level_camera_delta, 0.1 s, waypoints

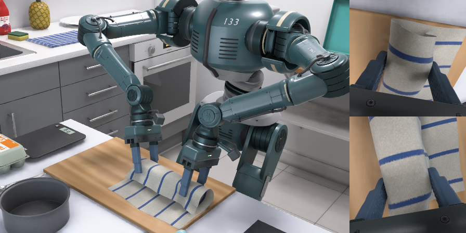R -63 642 1111, 12 89 -44, -63 -27 -72, 58. L 62 640 1000, -23 96 -18, -63 -28 -72, 58. Base. Camera 692, 1 40 92, 100 -3 0

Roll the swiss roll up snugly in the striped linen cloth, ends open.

R508500513501500500498 L509500513500500500499 B499500500
